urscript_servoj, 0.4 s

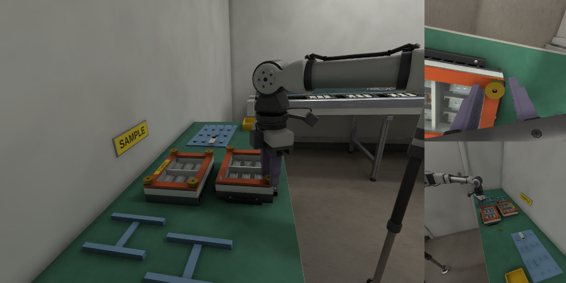R joints -64 87 94 101 -86 -87 132, 737 116 72, 0 1 -100, -18 98 1, 37. Torso joints 678. Base. Camera 865 578 346, 0 -93 -36, -100 2 -6
servoj([-1.1108, 1.5146, 1.6327, 1.7691, -1.4924, -1.5271, 2.2986])
rq_move(169)
set_torso([0.678])
set_base([0.000, 0.000, 0.0000])

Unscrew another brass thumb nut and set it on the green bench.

servoj([-1.1099, 1.5057, 1.6403, 1.7678, -1.4827, -1.5211, 2.2983])
rq_move(255)
set_base([0.000, 0.000, -0.0001])
